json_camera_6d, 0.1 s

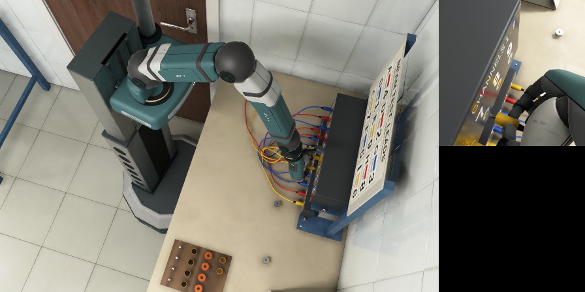R 313 71 1458, 59 -9 80, -26 92 29, 2, tips 18 34 106, 18 57 109, 7 45 63. Base. Camera 2420, -1 -38 -93
{"arm": {"position": [0.313, 0.071, 1.458], "rotation": [0.763, 0.380, -0.523, -0.256, 0.921, 0.295], "gripper": 0.002, "thumb": [0.018, 0.034, 0.106], "index": [0.018, 0.057, 0.109], "middle": [0.007, 0.045, 0.063]}, "base": [0.000, 0.000, 0.000]}

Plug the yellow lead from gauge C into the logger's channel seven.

{"arm": {"position": [0.318, 0.073, 1.457], "rotation": [0.764, 0.379, -0.523, -0.258, 0.921, 0.291], "gripper": 0.000, "thumb": [0.019, 0.042, 0.102], "index": [0.020, 0.049, 0.104], "middle": [0.007, 0.045, 0.062]}, "base": [0.000, 0.000, 0.000]}
